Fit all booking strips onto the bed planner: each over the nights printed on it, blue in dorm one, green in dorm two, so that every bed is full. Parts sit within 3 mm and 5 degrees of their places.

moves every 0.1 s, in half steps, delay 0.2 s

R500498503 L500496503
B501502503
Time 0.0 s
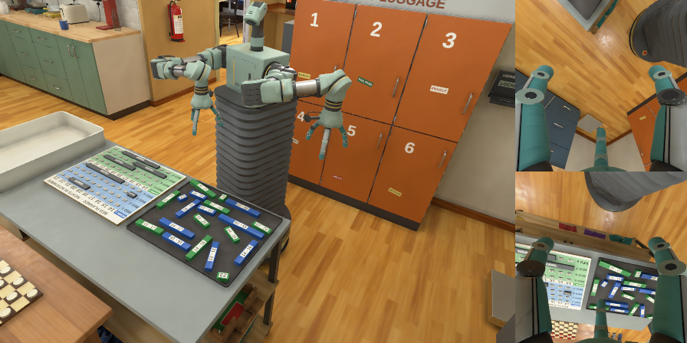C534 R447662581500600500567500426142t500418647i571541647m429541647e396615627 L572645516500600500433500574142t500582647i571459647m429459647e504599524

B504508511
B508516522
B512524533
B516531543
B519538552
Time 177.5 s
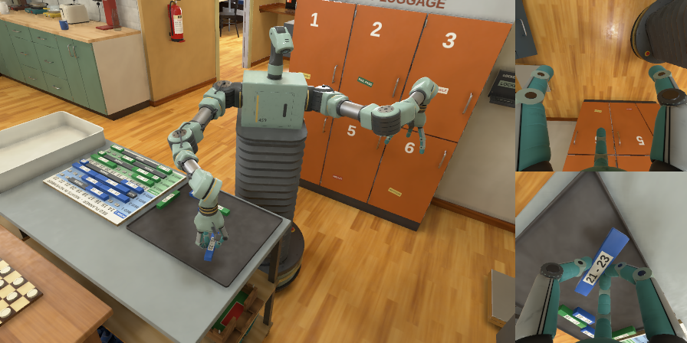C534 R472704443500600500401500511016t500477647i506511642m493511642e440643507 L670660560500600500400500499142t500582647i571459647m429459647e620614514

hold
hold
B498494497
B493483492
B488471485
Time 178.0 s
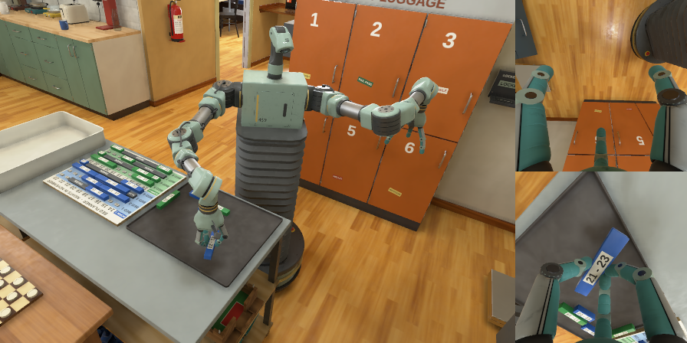C534 R471703443500600500401500511016t500477647i506511642m493511642e439644508 L670660560500600500400500499142t500582647i571459647m429459647e619614514

B484461480
B481452475
B478445472
B476441470
B475440470
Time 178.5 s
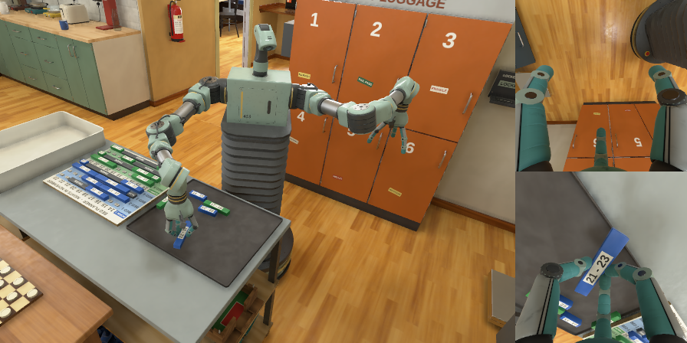C534 R436704457500600500402500519016t500477647i506511642m493511642e410644524 L643660558500600500400500507142t500582647i571459647m429459647e590614516

B475441470
B477445472
B480451475
B484459479
B487468484
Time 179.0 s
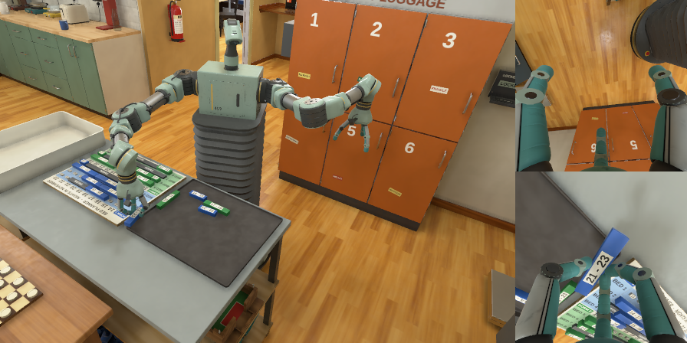C534 R390703481501600500404501530016t500477647i506511642m493511642e373644549 L607659559500600500401500517142t500582647i571459647m429459647e551615522

B492480489
B497492495
hold
hold
hold
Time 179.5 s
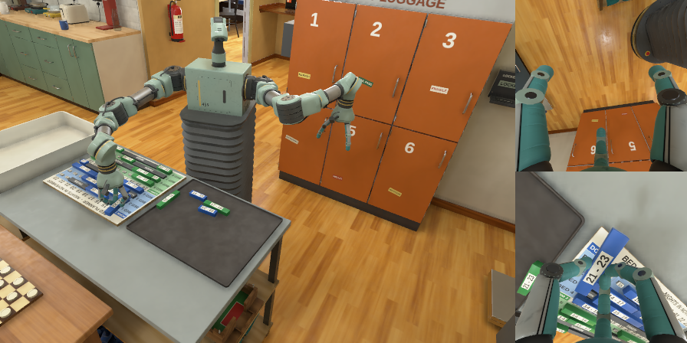C534 R377704489501600500406501533016t500477647i506511642m493511642e362644557 L596660559500600500402500521142t500582647i571459647m429459647e538615525

hold
hold
hold
hold
hold
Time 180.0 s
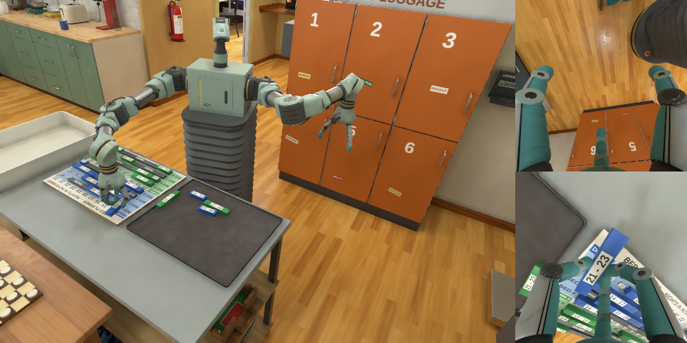C534 R377703489500600500406500533016t500477647i506511642m493511642e361644558 L597660559500600500402500521142t500582647i571459647m429459647e538614525

R490498512500508500500
R476498524500516500500
R448500548500534500500
R429502568500548500500
R404504587500564500500
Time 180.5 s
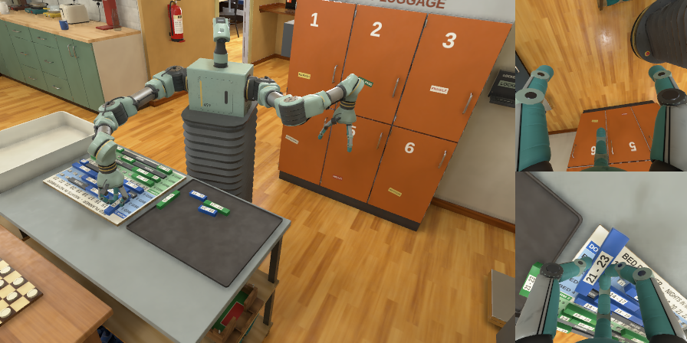C534 R374704492500600500409500542016t500477647i506511642m493511642e357644561 L597660559500600500402500521142t500582647i571459647m429459647e538614525

R394506596500572500500 L497496503
R389502602500578500500
R387500604500578500500e424520604
R387498604500578500500
R387498604501578498500
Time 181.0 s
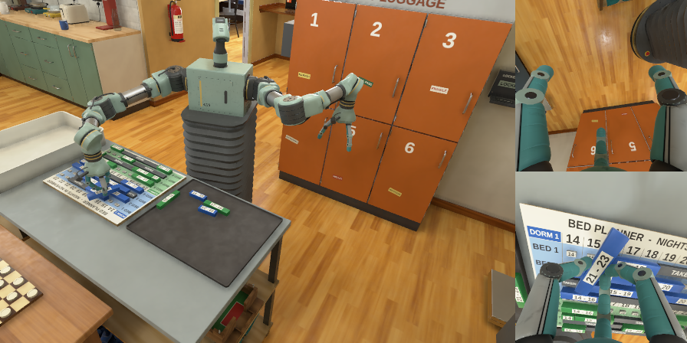C534 R350705513500600500446500584016t500477647i506511642m493511642e336648583 L597660559500600500402500521142t500582647i571459647m429459647e538614525

R387498604501580498500
R387498604500580500500
R387500604502578501500
R390500603502576501500
R398506594502572501500
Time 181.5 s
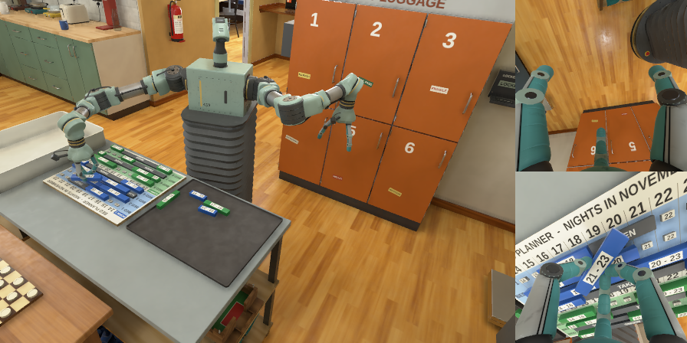C534 R324705537500600500506500600016t500477647i506511642m493511642e323648608 L597660559500600500402500521142t500582647i571459647m429459647e538615525

R411510582500562500500
R435516560500546500500
R458516540500530500500
R482512521502516501500
hold
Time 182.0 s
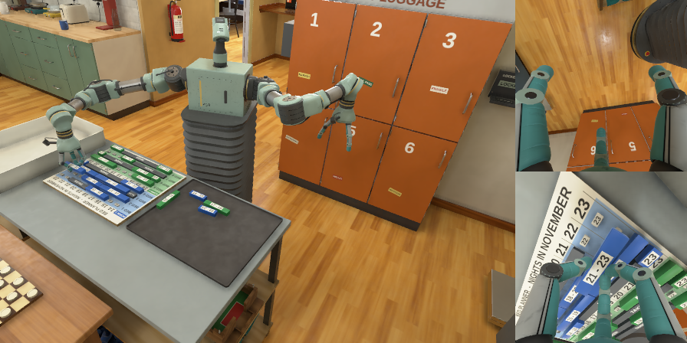C534 R305708554500600500549500587016t500477647i506511642m493511642e320646623 L597660559500600500402500521142t500582647i571459647m429459647e538615525

hold
hold
R502496501
hold
R502504501497498500500
R504516498494498500500
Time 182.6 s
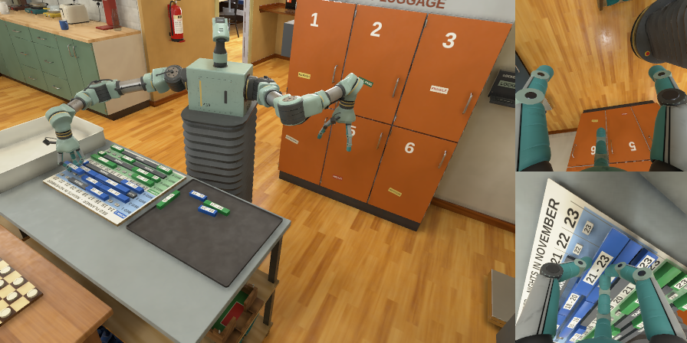C534 R304709555500600501552500586016t500477647i506511642m493511642e320646624 L597660559500600500402500521142t500582647i571459647m429459647e538615525

R504520498493498502500
R503518500
R502512501
R502506501
R502504501t500512495i493492495m506493495
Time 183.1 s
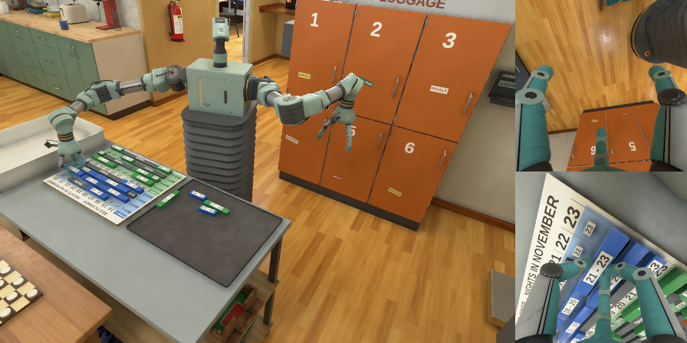C534 R304713554499600497551503586016t500477647i506511642m493511642e320648625 L597660559500600500402500521142t500582647i571459647m429459647e538615525

R500502500t500499500i499500500m501500500
Rt500498500i501501500m499501500
Rt500498500i503501500m497501500
Rt500497500i504501500m496501500
Rt500496500i509503502m491502502
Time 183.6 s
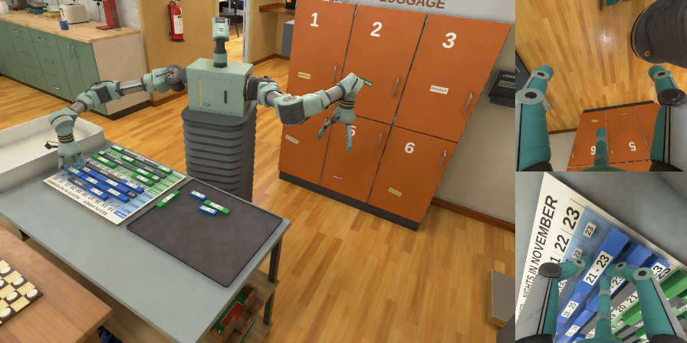C534 R304714554499600497551503586021t500474647i507512642m492512642e320649625 L597660559500600500402500521142t500582647i571459647m429459647e538615525

Ri512502503m489502503
Rt500500499i511501503m489501504
Ri508501503m492500503
Rt500502500i507500502m494500502
R503498503i507500501m495501501
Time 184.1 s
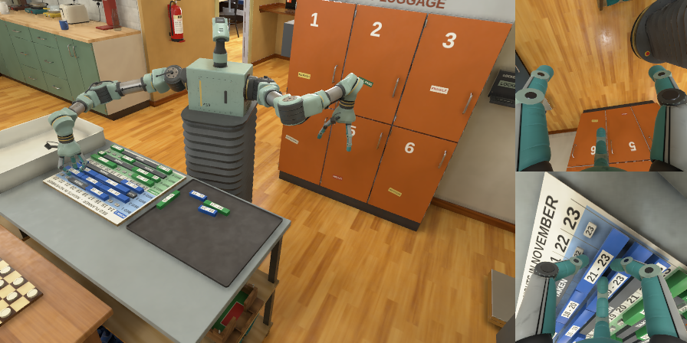C534 R304714554499600497551503586035t500471646i520514645m480513645e320649624 L597660559500600500402500521142t500582647i571459647m429459647e538615525

Ri506500501m495501501
Ri505501501
hold
Ri503501501m497501501
Rm497502502
R502498501i502501501
R502494501
R502488501i501501501
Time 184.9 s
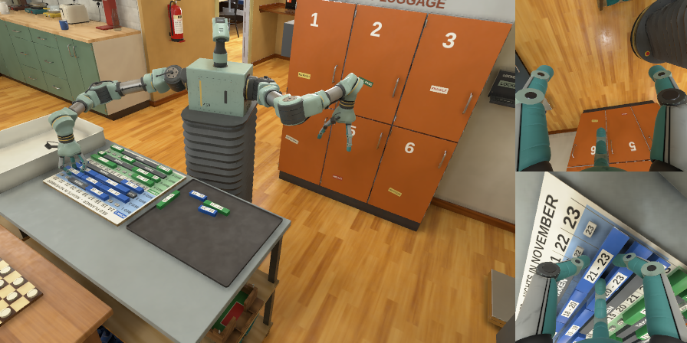C534 R304714554499600497551503586040t500473647i526513647m475513647e320648624 L597660559500600500402500521142t500582647i571459647m429459647e538615525

R502478501m499502501
R504468501t500496500i502502500m497504500
R515466497500494500500i500501499m499502499
R532472493500488500500t500497500m499500499
R563478483502474501500m500499499
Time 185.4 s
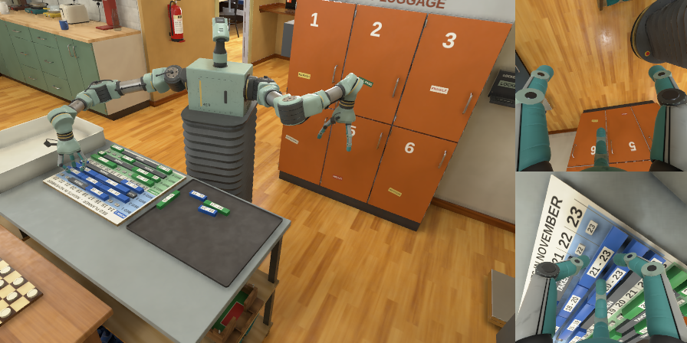C534 R305710554499600497550503587046t500470647i527515647m473516648e320647625 L597660559500600500402500521142t500582647i571459647m429459647e538615525

R593484472502462501500
R625490462502450501500
R643494457502444501500
R650496455502440501500e522528429
R653496454501438498500e528530418
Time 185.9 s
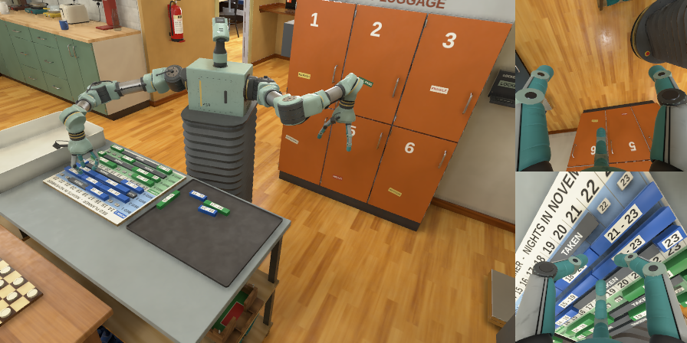C534 R327707547499600498521502598046t500469647i527515647m473515647e321648618 L597660559500600500402500521142t500582647i571459647m429459647e538615525

R653496454501438498500e534528411
R653496454501438498500
R650496455500438500500
R650498455500438500500
R651498456500438500500
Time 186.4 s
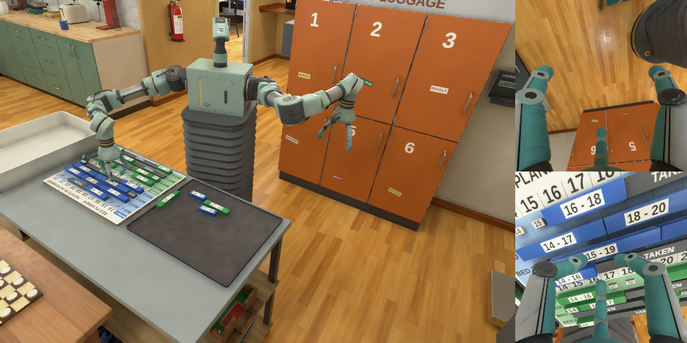C534 R362707535499600499472501596046t500469647i527515647m473515647e329654598 L597660559500600500402500521142t500582647i571459647m429459647e538615525

R651498453503440500500
R651500453503440500500
R648502456501440498500
R637510460498444499500
R619518465498452499500
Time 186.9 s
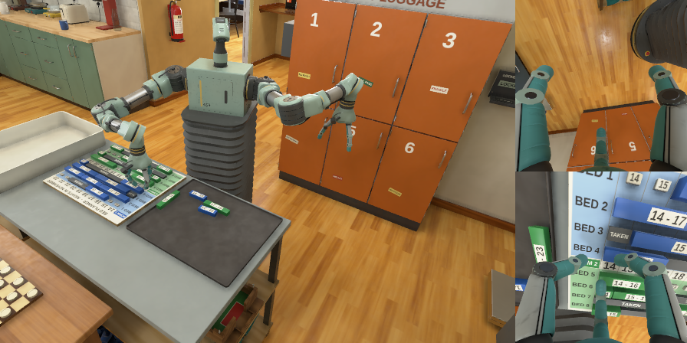C534 R397707524499600500429499571046t500469647i527515647m473515647e346654572 L597660559500600500402500521142t500582647i571459647m429459647e538615525

R587526475500464500500
R556528484500476500500
R525520492
R507510501
hold
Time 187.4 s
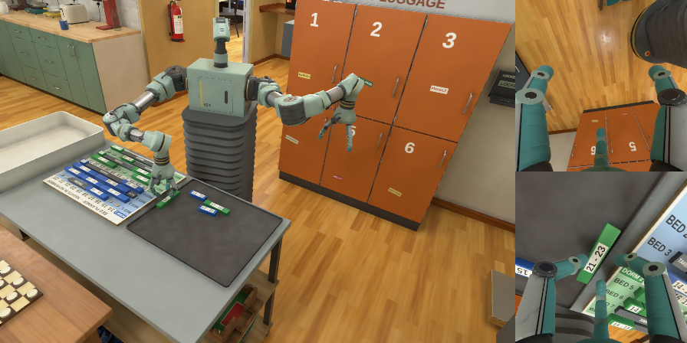C534 R416713518499600500413499549046t500469647i527515647m473515647e361656561 L597660559500600500402500521142t500582647i571459647m429459647e538614525

hold
R499498502
R499500502
R497510500500498497500
R497520500
R498520499
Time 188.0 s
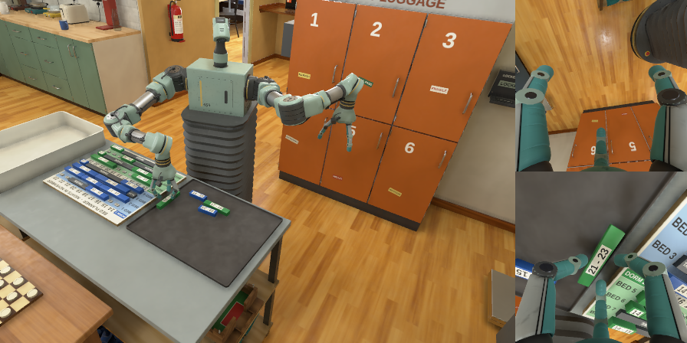C534 R416713518499600500413499549046t500469647i527515647m473515647e361656561 L597660559500600500402500521142t500582647i571459647m429459647e538614525

R505510497
R515502492
R522500490t500505500i496498500m504498500
R516504493t500513500i489494500m511494500
R507510498t500513500
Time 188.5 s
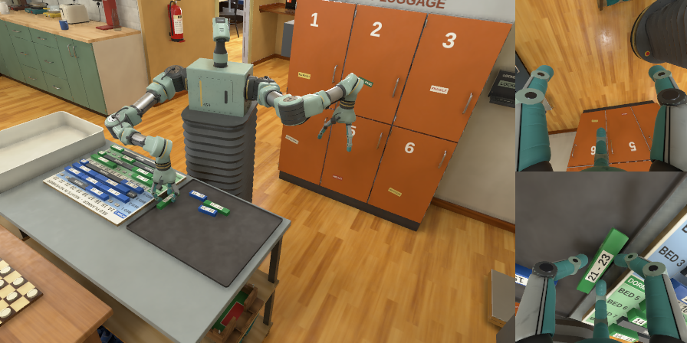C534 R418717517500600500413500548046t500469647i527515647m473515647e364658561 L597660559500600500402500521142t500582647i571459647m429459647e538614525

Rt500513500i489494500m511494500
R497506503t500506497i495495497m505496497
R497504503t500514492i487489491m513489491
Rt500521487i479483484m521484484
Rt500524487i479483484m521483485
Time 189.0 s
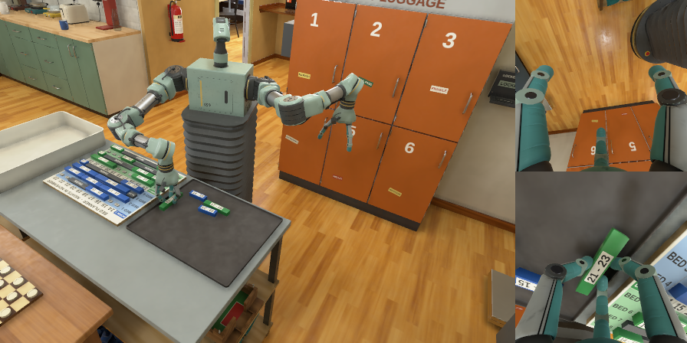C534 R420718516501600500413501548028t500477648i517513647m482513647e365659560 L597660559500600500402500521142t500582647i571459647m429459647e538614525

R497498503i485484489m514484490
R497492503t500523489i487486490m512486491
R497484503m511486491
R499470502
R499456504
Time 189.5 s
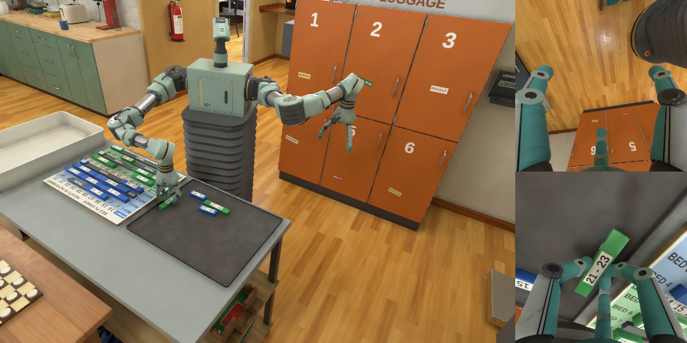C534 R420718516500600500413500549016t500477647i506511642m493511642e364659560 L597660559500600500402500521142t500582647i571459647m429459647e538614525

R490448512500506500500
R478448523500512500500
R455456543500524500500
R434468565500534500500
R411482585501544498500
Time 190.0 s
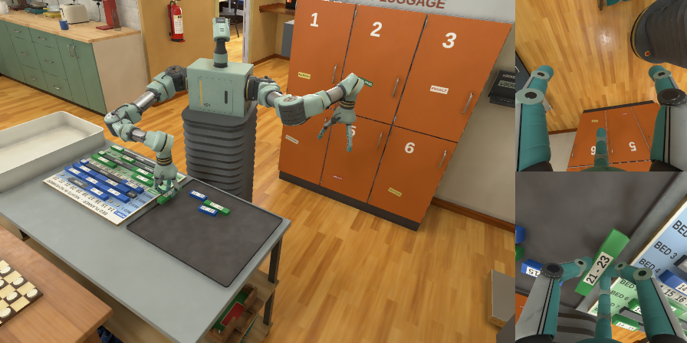C534 R417708518500600500415500553016t500477647i506511642m493511642e359653561 L597660559500600500402500521142t500582647i571459647m429459647e538614525

R399490596501550498500
R394496602501554498500e407520605
R394498602502556501500
R393498603502556501500
R393498603502556501500
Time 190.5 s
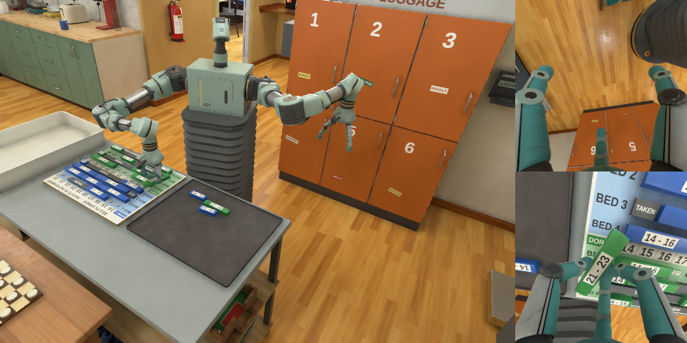C534 R397705538501600499440501580016t500477647i506511642m493511642e338655583 L597660559500600500402500521142t500582647i571459647m429459647e538614525

R393498603500554500500
R394498602502554501500
R394498602502554501500
R394498602502556501500
R394498602500556500500
